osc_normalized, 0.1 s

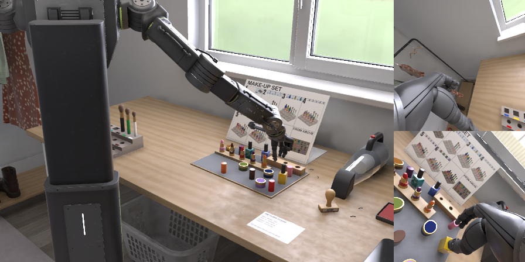R 17 -696 870, -1 0 -100, 67 -74 0, 33, tips 12 17 105, 20 62 105, 5 63 106, -9 33 56, -18 33 50. L 547 33 1352, 0 0 -100, -100 0 0, 81, tips 13 10 103, 18 -89 104, 3 -90 105, -11 -90 102, -24 -88 86. Base. Camera -1330 -223 1511, 92 -12 -36, -13 -99 0

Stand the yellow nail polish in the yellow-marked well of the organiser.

[-0.006, -0.003, -0.003, 0.000, 0.000, 0.000, 0.18, 0.000, 0.000, 0.000, 0.000, 0.000, 0.000, 0.000, 0.000, 0.000, 0.000, 0.000, 0.000, 0.000, 0.000, 0.000, 0.001, -0.003, 0.000, 0.000, 0.000, 0.000, -1.00, 0.000, 0.000, 0.000, 0.000, 0.000, 0.000, 0.000, 0.000, 0.000, 0.000, 0.000, 0.000, 0.000, 0.000, 0.000, 0.000, 0.000, 0.000]
